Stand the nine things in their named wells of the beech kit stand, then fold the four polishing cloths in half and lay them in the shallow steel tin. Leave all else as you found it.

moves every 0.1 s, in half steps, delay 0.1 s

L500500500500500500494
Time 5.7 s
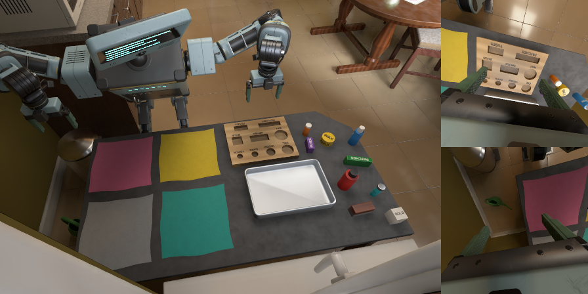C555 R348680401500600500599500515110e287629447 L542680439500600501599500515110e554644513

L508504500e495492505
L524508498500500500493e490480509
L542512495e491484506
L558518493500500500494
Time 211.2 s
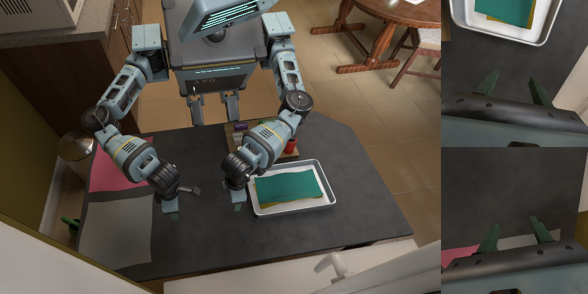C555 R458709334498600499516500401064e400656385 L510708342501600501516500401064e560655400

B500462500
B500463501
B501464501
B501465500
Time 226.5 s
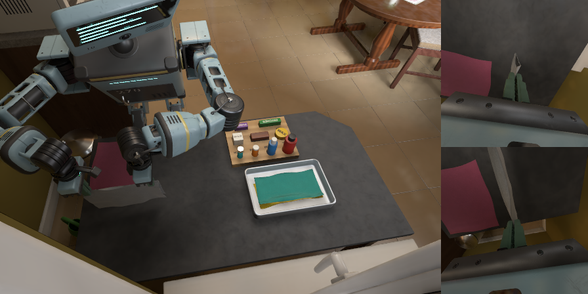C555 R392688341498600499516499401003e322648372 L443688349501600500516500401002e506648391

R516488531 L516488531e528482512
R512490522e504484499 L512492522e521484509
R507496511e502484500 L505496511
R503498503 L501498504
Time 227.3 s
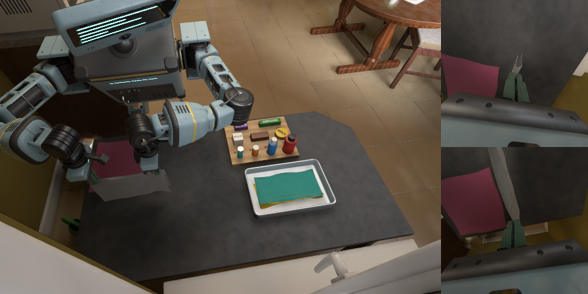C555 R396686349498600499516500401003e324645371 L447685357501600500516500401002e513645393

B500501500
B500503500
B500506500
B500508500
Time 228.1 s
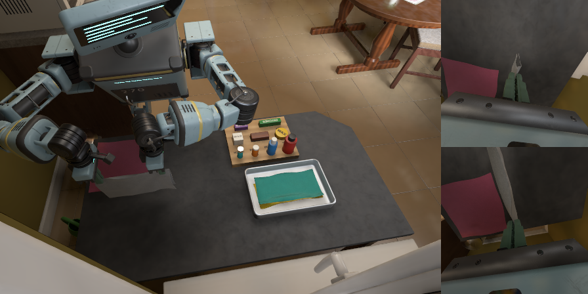C555 R400686349498600499516500401003e329645372 L452685358501600500516500401002e518645394

B500520500
B500522500
B500524499
B499525499
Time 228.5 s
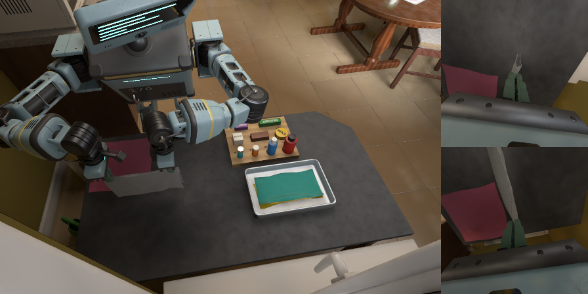C555 R409686351498600499516500401003e337645373 L460685359501600500516500401002e526645396

B499527500
B499529500
B500531500
B500533500
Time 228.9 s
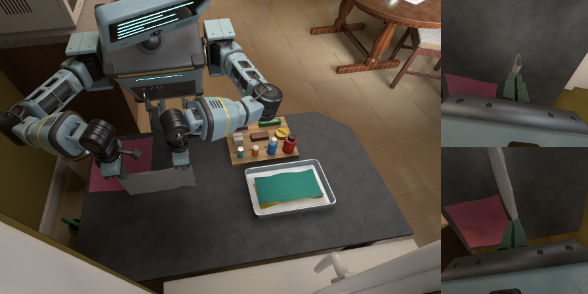C555 R420686353498600499516500401003e348645376 L471685361501600500516500401002e537645398

B499534500
B499535499
B499536499
B499537500
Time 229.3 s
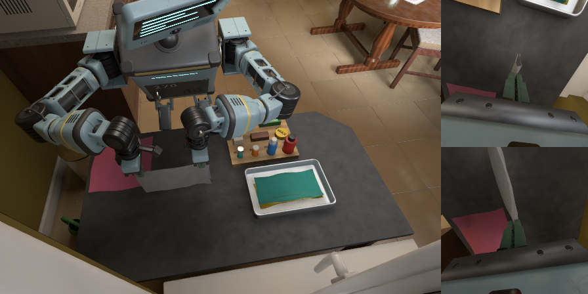C555 R434686356498600499516500401003e362645378 L486685364501600500516500401002e551645400

B499538500
B500539500
B500540500
B499540500
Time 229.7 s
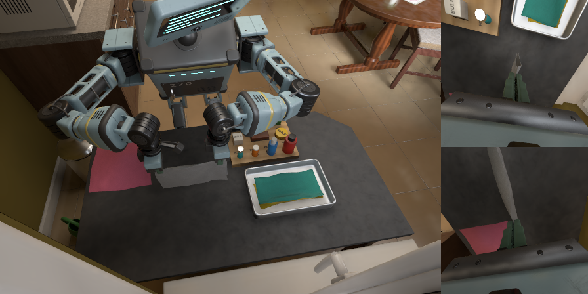C555 R450685359498600499516500401003e379645381 L502685367501600500516500401002e568645403

B499540499
B499540499
B499541500
B499541500
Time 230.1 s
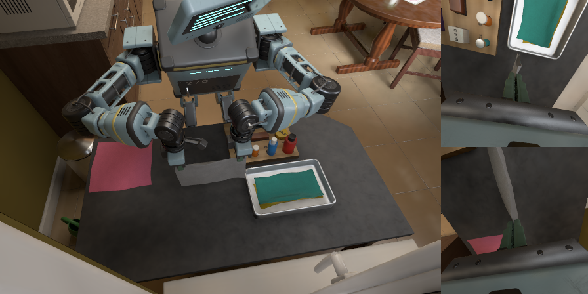C555 R467685362498600499516500401003e396645385 L519685370501600500515500401002e585645406

B499540500
B499539499
B500539499
B500538500
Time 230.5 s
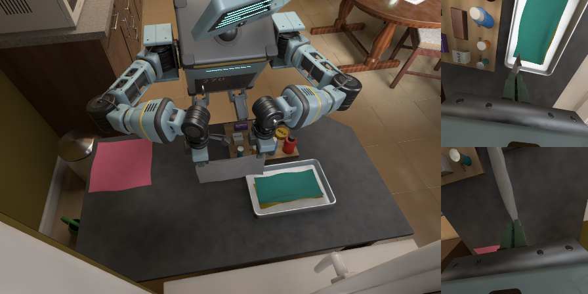C555 R485686365498600499516500401003e413645388 L536685373501600500515500401002e602645409

B499537500
B499536500
B499535500
B499534500
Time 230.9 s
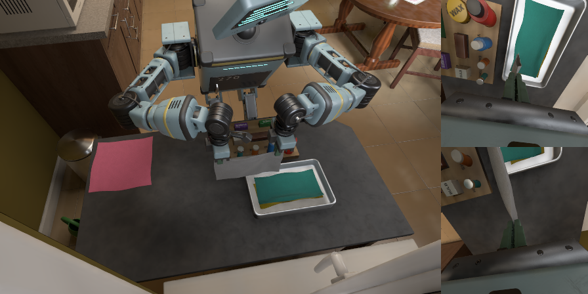C555 R500686368498600499516500401003e429645391 L552685376501600500515500401002e618645412

B500533499
B500531499
B499529500
B499527500
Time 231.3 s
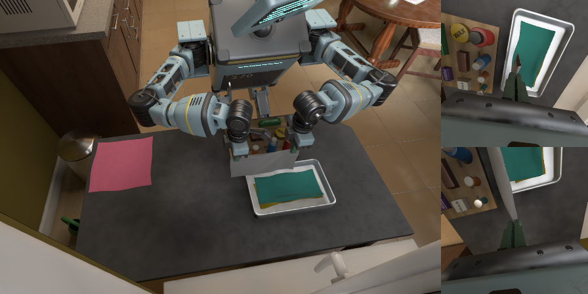C555 R515686370498600499515500401003e443645393 L566685378501600500515500401002e632645414

B500526500
B500524500
B499522500
B499519500
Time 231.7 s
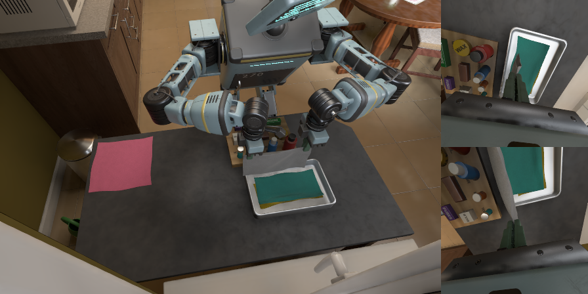C555 R526686372498600499515500401003e454645395 L577685380501600500515500401002e643645416

B500517500
B500515500
B500513500
B500511500
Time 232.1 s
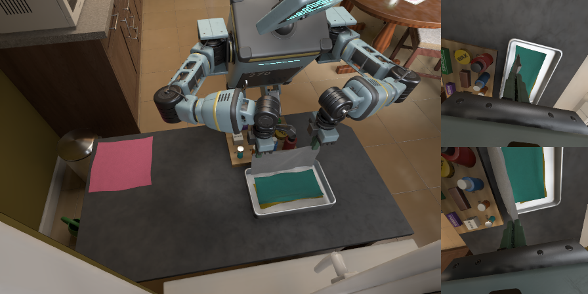C555 R533686373498600499515500401003e461645397 L584685382501600500515500401002e650645418

B500508499
B500505499
B500503500
hold
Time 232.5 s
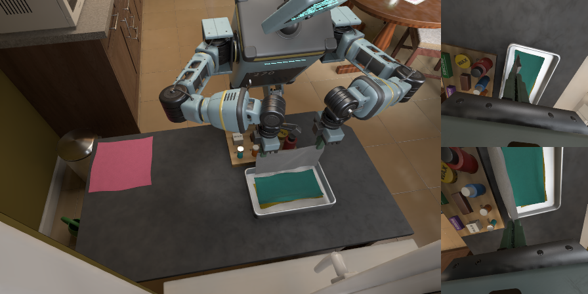C555 R537686374498600499515500401003e465645397 L588685382501600500515500401002e654645418

hold
hold
hold
R500506502 L500506502
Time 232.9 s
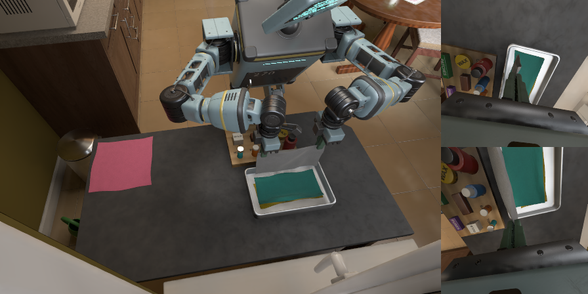C555 R537686374498600499515500401003e465645397 L588685382501600500515500401002e654645418

R501514506 L501514506
R500524508 L502524510
R501530510 L501530510
R502536508 L501534510
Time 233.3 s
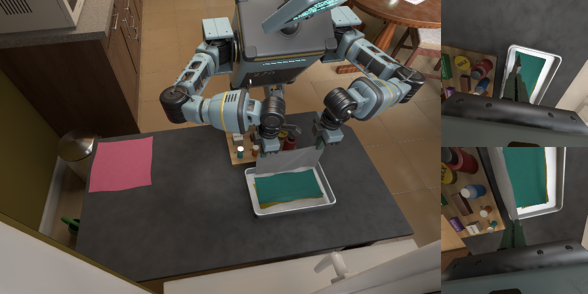C555 R537688375498600499515500401003e465647398 L588688383501600500515500401002e655647419

R503536505 L501536506
R501536498 L501536498
R502532485 L503534487
R504530476 L503530479
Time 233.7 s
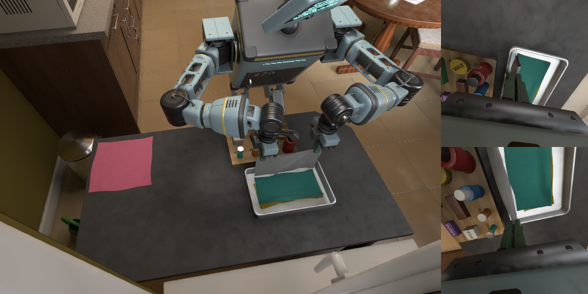C555 R537696376498600499515500401003e464651398 L589695384501600500515500401002e656651419

R506528474 L503528472
R503526472 L505526472
R503526472 L505526472
R504526474 L505526472
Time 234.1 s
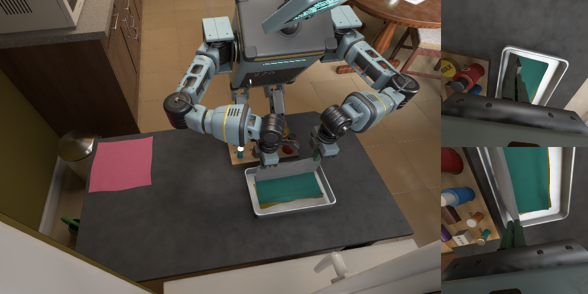C555 R538702371498600500515500401003e466654397 L589702379501600500515500401002e655655419

R506526474 L504528474
R503528472 L504528474
R504528474 L504528474
R504528476 L506528474e488504495
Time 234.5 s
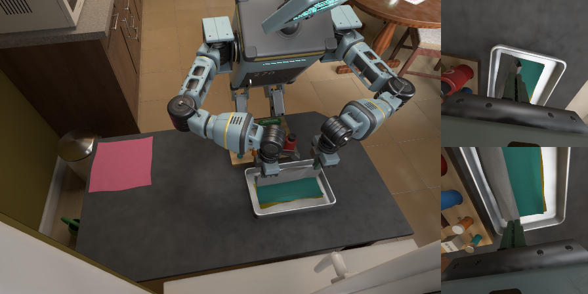C555 R539708365498600500515500401003e469656396 L590708373501600500515500401002e652657418

R506528474 L506528474
R504528474 L503526472
R504528474 L504528474
R504528474 L506528474
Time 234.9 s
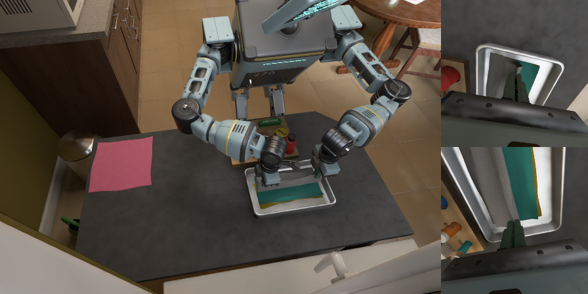C555 R540714359498600500516500401003e472659396 L591714367501600501515500401002e650659417

R504528474 L506528474
R504528474 L504528474
R504528474 L504528474498500499500
R504526474 L504526474
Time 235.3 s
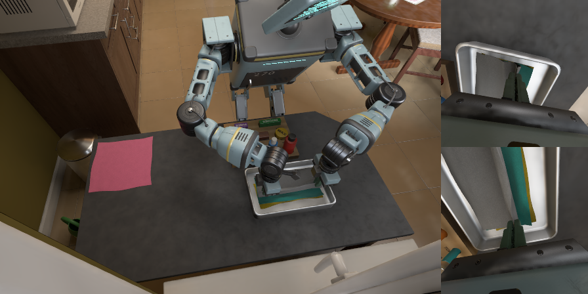C555 R541720354498600500516500401003e476662395 L592720362500600501515501401002e646662416

R504522476 L506522474
R503516479 L504516476
R502512485 L502510483
R502508491
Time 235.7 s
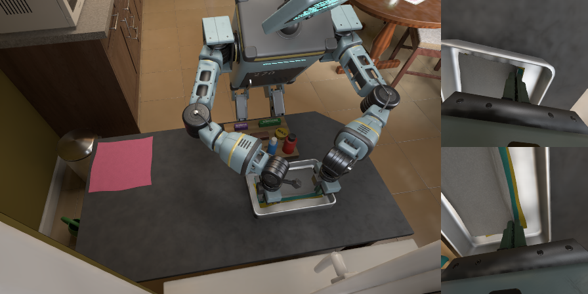C555 R542725348498600500516500401003e480664394 L593725357501600500515500401002e642664415

hold
R500500500 L500500500
hold
hold
hold
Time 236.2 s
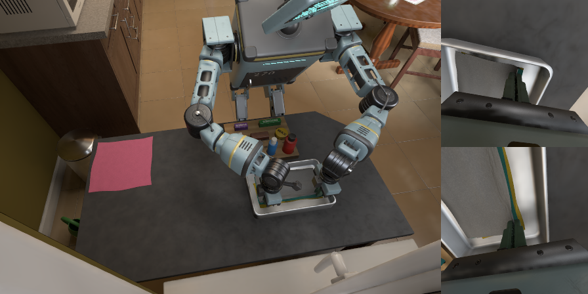C555 R542725347498600499516500401003e481664394 L593725356501600500515500401002e641664415

R500500500500500498521 L500500500500500500521
hold
R500502500500500500500
hold
hold
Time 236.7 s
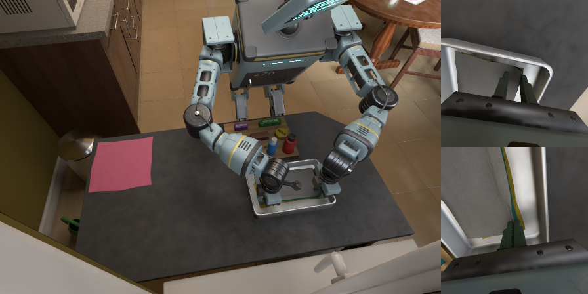C555 R542725347498600499516500401003e481664394 L593725356501600500515500401023e641664415

hold
hold
hold
R500498498 L500500498
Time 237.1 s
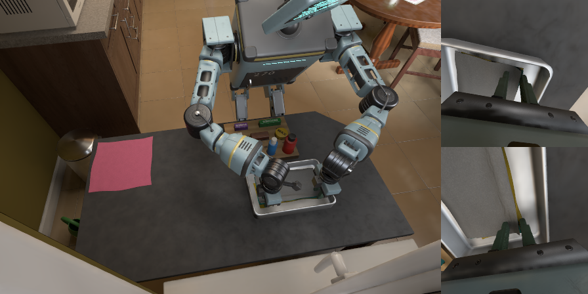C555 R542726347498600499516500401024e481664394 L593725356501600500515500401023e641664415

R500492494 L500494494
R501486489 L501486487
R502482485 L502482485
R504478483 L502478485
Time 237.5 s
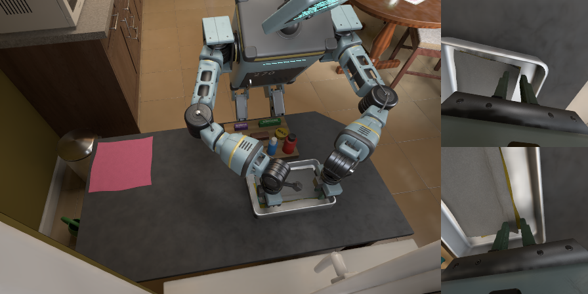C555 R542724346498600499516500401024e482663394 L593723354501600500515500401023e640663415

R503472489 L503472489
R501466496 L501466496
R500462500 L500462500
R500462500 L500462500
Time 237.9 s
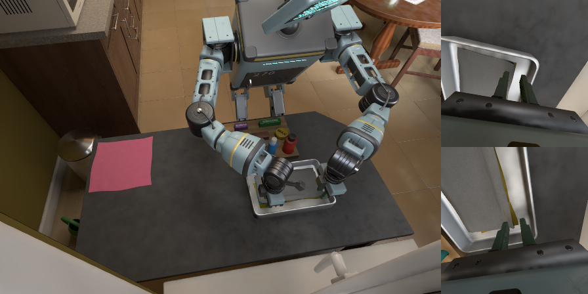C555 R543717344498600499516500401024e483661393 L594717352501600500515500401023e639661414

R500476500 L502478500
hold
L500500500
hold
hold
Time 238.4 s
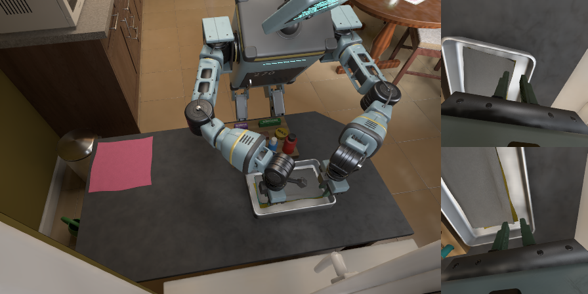C555 R543713344498600499516500401024e483658393 L594713352501600500515500401023e640658414

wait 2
B500498500
B499495500
B499492500
B499489500
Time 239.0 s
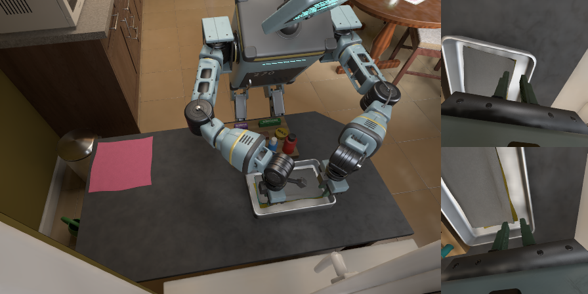C555 R542713344498600499516500401024e482658393 L593713352501600500515500401023e639658414

B499487501
B498485501
B498483501
R498500500 B498480500
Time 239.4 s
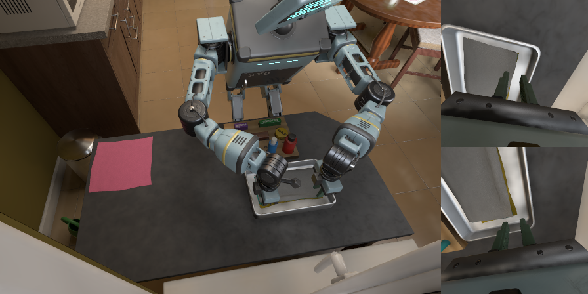C555 R537713343498600499516500401024e477658393 L588713352501600500515500401023e634658414

B498478500
B497476501
B497474501
B497472501
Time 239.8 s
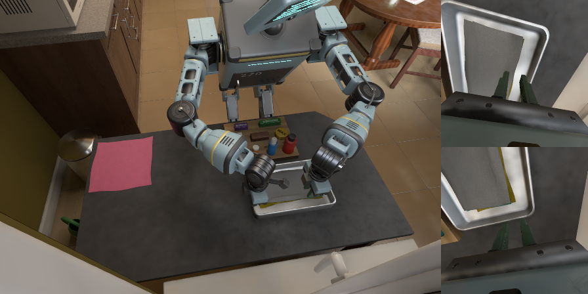C555 R527713343498600499516500401024e468658392 L579713351501600500515500401023e624658413

B497470501
B496468501
B496466501
B496465501
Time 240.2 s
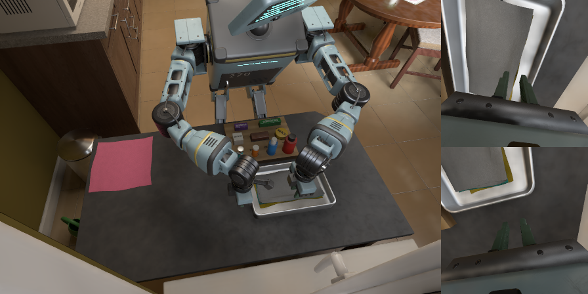C555 R515713342498600499516500401024e455658391 L566713351501600500516500401023e612658413

B496464501
B496463501
B496462501
B496462502
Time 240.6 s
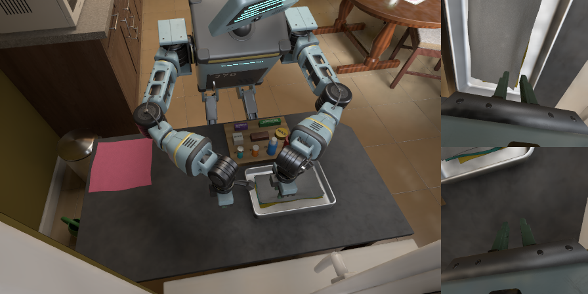C555 R500713342498600499517500401024e440658390 L551713350501600500516500401023e596658412

B496461502
B495460501
B495460501
B496460501
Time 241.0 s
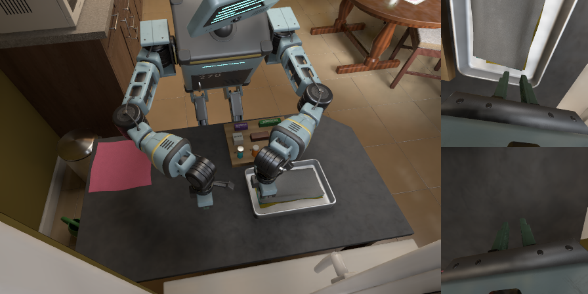C555 R483713341498600499517500401024e423658389 L535713350501600500516500401023e580658412

B496460501
B496460501
B495460502
B495460502
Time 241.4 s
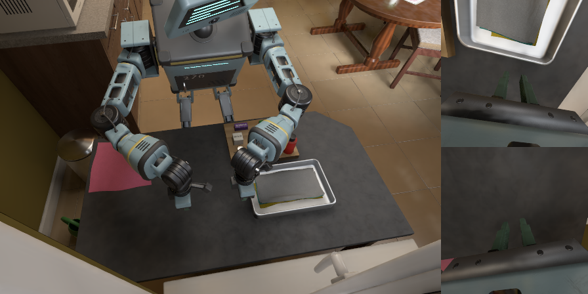C555 R466713339498600499517500402024e406658388 L518713349501600500517500401023e562658411

B496461501
B496463501
B496464501
B496465501
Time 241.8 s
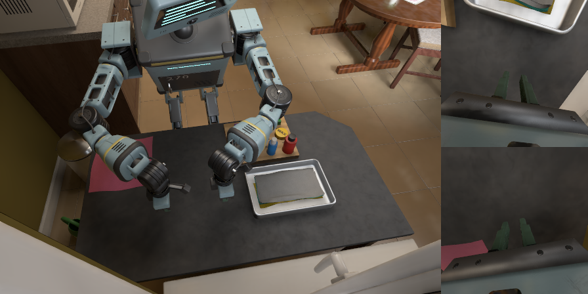C555 R450713338498600499518500402024e389658386 L501713348501600500517500401023e546658410

B496466501
B496467501
B497469501
B497471501
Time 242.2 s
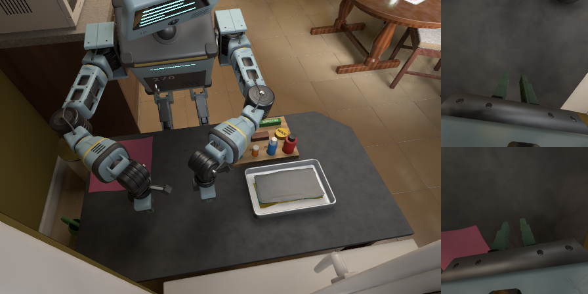C555 R436713338498600499518500402024e375658385 L487713347501600500517500402023e531658410

B497473501
B497475501
B498477501
B498479501
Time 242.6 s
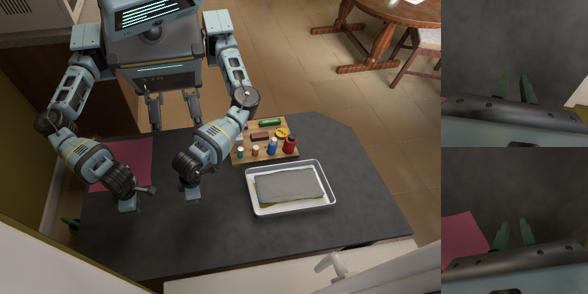C555 R424713337498600499518500402024e363658384 L475713346501600500518500402023e519658409

B498481500
B498484500
B498486500
B499489501
